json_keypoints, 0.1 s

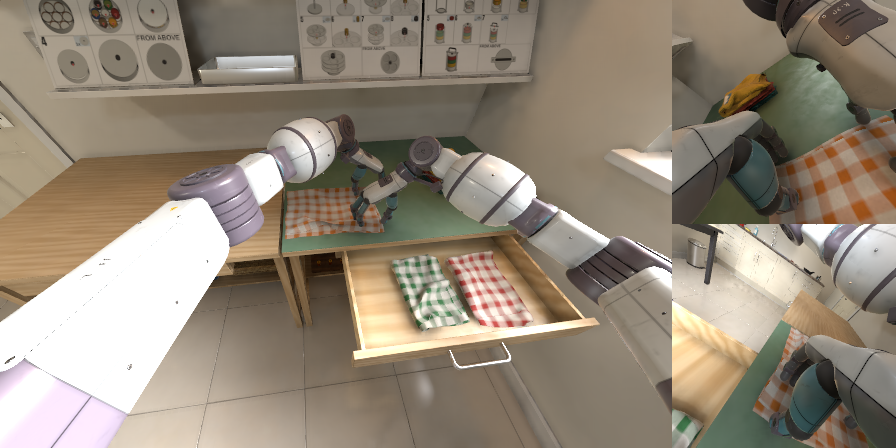R 733 -209 807, -1 7 -100, 4 100 7, 55, tips 21 20 153, 30 96 155, 6 96 155. L 892 -228 805, 0 3 -100, -7 100 3, 55, tips 21 -20 153, 30 -96 155, 6 -96 155. Base. Head -9 46. Camera 235 -12 1323, 69 -10 -72, -15 -99 0
{"right": {"points": [734.3, -217.1, 926.3, 732.0, -246.3, 804.0, 735.0, -171.3, 809.2], "thumb": [20.9, 20.2, 153.0], "index": [29.6, 95.6, 154.8], "middle": [6.2, 96.2, 154.8]}, "left": {"points": [892.3, -231.9, 924.9, 889.6, -190.4, 806.1, 894.6, -265.7, 803.7], "thumb": [21.1, -20.2, 153.0], "index": [29.6, -95.7, 154.7], "middle": [5.7, -96.4, 154.7]}, "base": [0.0, 0.0, 0.000], "head": [-0.150, 0.799]}

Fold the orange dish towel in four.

{"right": {"points": [734.4, -216.0, 924.3, 732.1, -245.4, 802.0, 735.1, -170.2, 807.2], "thumb": [21.1, 20.6, 153.0], "index": [30.0, 95.9, 154.1], "middle": [6.2, 96.1, 154.3]}, "left": {"points": [892.3, -231.9, 922.2, 889.6, -190.3, 803.5, 894.6, -265.7, 801.1], "thumb": [21.1, -20.2, 153.1], "index": [29.7, -96.1, 154.7], "middle": [5.7, -96.5, 154.7]}, "base": [0.1, 0.0, 0.000], "head": [-0.152, 0.799]}
